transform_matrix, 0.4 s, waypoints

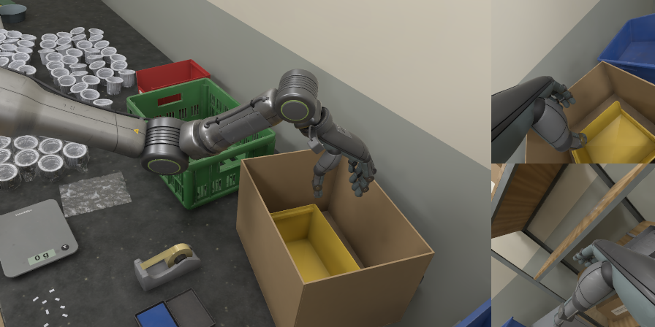R 661 -508 157, 91 42 -9, 42 -91 4, 114, tips 18 -13 147, 25 124 148, 5 125 149, -15 125 145, -33 123 122. L 826 406 277, 2 -2 -100, -94 -34 -1, 69, tips 17 -12 148, 25 -99 149, 5 -100 149, -15 -100 144, -32 -101 130. Camera 719 -308 875, -10 78 -62, 98 18 6
right matrix: 0.062 0.420 0.905 0.661 0.075 -0.907 0.415 -0.508 0.995 0.042 -0.088 0.157; gripper: 0.114; thumb: 0.018 -0.013 0.147; index: 0.025 0.124 0.148; middle: 0.005 0.125 0.149; ring: -0.015 0.125 0.145; little: -0.033 0.123 0.122
left matrix: 0.342 -0.940 0.018 0.826 -0.940 -0.342 -0.016 0.406 0.021 -0.011 -1.000 0.277; gripper: 0.069; thumb: 0.017 -0.012 0.148; index: 0.025 -0.099 0.149; middle: 0.005 -0.100 0.149; ring: -0.015 -0.100 0.144; little: -0.032 -0.101 0.130

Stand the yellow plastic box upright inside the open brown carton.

right matrix: 0.062 0.421 0.905 0.661 0.076 -0.906 0.417 -0.507 0.995 0.043 -0.088 0.157
left matrix: 0.298 -0.912 0.283 0.747 -0.954 -0.292 0.064 0.392 0.024 -0.289 -0.957 0.307; gripper: 0.103; thumb: 0.018 0.006 0.148; index: 0.025 -0.117 0.149; middle: 0.005 -0.117 0.149; ring: -0.015 -0.117 0.145; little: -0.033 -0.117 0.125
